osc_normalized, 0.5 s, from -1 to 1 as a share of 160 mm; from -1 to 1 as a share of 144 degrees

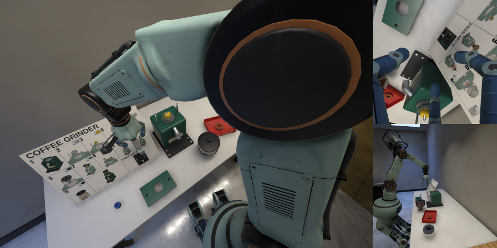R 355 267 984, 1 -1 -100, 96 29 1, 74, tips 0 -51 146, 36 21 147, -36 21 147. Base. Head -22 53. Camera 44 182 1453, 55 -22 -80, -37 -93 0

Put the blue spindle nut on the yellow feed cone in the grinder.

[-0.356, 0.465, -0.466, 0.001, 0.000, 0.013, 0.41, 0.000, 0.115, 0.000, -0.058, -0.034, 0.001, 0.062, -0.035, 0.001, 0.000, 0.000, 0.000, 0.000, 0.000]
